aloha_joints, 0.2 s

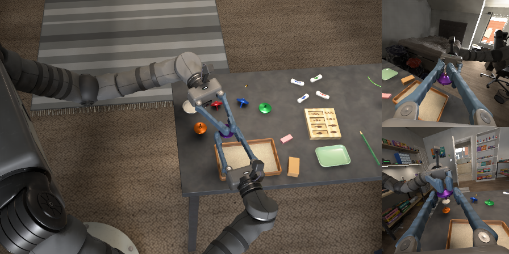R joints 31 36 -31 79 -64 74 -109, 589 -124 174, 17 98 5, 98 -17 -2, 43. L joints 38 4 -26 76 -108 79 -90, 593 -122 205, 3 -100 -9, -100 -3 -2, 6. Camera 154 -674 1235, 28 49 -83, 88 -48 1
[0.666, 0.070, -0.445, 1.330, -1.877, 1.380, -1.566, 0.05, 0.544, 0.634, -0.543, 1.373, -1.116, 1.293, -1.896, 0.35]

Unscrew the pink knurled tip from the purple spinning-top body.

[0.702, 0.068, -0.466, 1.270, -1.837, 1.438, -1.623, 0.06, 0.592, 0.636, -0.577, 1.312, -1.125, 1.406, -1.954, 0.27]
